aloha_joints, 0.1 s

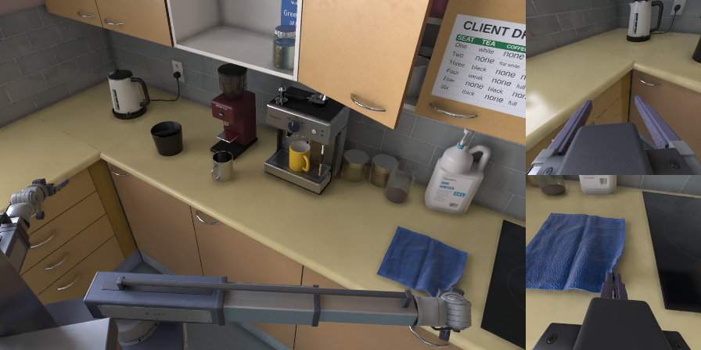R joints 105 206 209 43 -69 -69, -33 -1081 937, 53 -51 -68, -70 -72 0, 2. L joints 0 4 15 0 -27 -1, 679 170 991, 89 0 -46, 0 -100 0, 80. Torso joints 610. Camera -498 -420 1906, 75 -15 -65, -20 -98 0
[0.003, 0.004, 0.015, 0.006, -0.476, -0.009, 1.00, 1.828, 0.206, 0.209, 0.755, -1.200, -1.207, 0.03, 0.610]

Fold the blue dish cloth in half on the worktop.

[0.003, 0.004, 0.015, 0.006, -0.476, -0.009, 1.00, 1.847, 0.191, 0.194, 0.928, -1.163, -1.281, 0.00, 0.610]
